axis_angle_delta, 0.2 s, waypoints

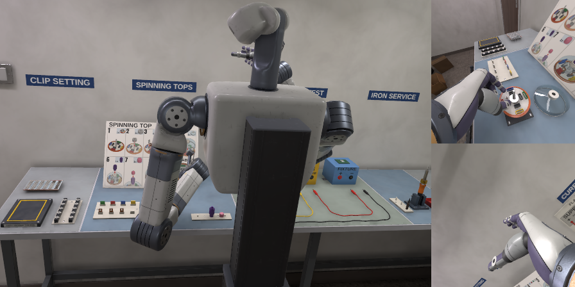R 570 -32 1430, 50 86 12, 86 -51 8, 96, tips 15 -12 123, 21 106 124, 4 106 125, -13 107 122, -28 104 102. L 397 246 878, 47 6 -88, 5 -100 -3, 10, tips 15 -29 125, 15 -65 125, 7 -44 74, -10 -40 66, -22 -39 59. Base. Camera -884 260 1594, 92 -14 -35, -13 -99 8

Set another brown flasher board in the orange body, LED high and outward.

right position: 0.0 0.0 0.0
left position: -0.5 4.1 1.0; rotation: 0.20 0.68 0.71 0.7; gripper: 1.0; thumb: 0.0 0.0 0.0; index: 0.0 0.0 0.0; middle: 0.0 0.0 -0.1; ring: 0.0 0.0 0.0; little: 0.1 0.0 -0.1
base: 0.0 0.1 -0.1
